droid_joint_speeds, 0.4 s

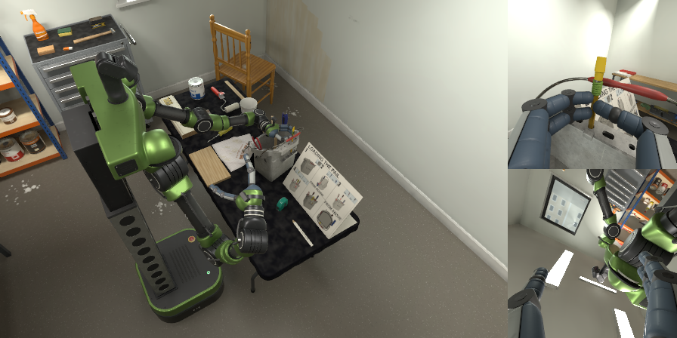R joints 72 32 123 -45 84 46, 255 -387 705, -6 100 6, -83 -2 -55, 126, tips 0 -75 145, 12 74 147, -12 74 146. L joints -3 45 32 92 -88 -11, 786 -26 310, 63 -77 0, -77 -63 4, 0, tips 0 10 129, 12 -8 131, -12 -7 131. Torso joints 660. Base. Camera -23 -1033 1565, 32 56 -77, 87 -50 -1

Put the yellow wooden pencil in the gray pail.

[-0.15, -0.26, 0.09, 0.09, -0.13, 0.25, 0.23, 0.000, 0.043, 0.001, 0.000, -0.041, 0.001, 0.000, -0.044, 0.001, 0.00, 0.00, 0.00, 0.00, 0.00, 0.00, 0.97, 0.000, 0.021, 0.004, 0.000, -0.031, 0.018, 0.000, -0.027, 0.015, 0.000, 0.000, 0.000, 0.000]
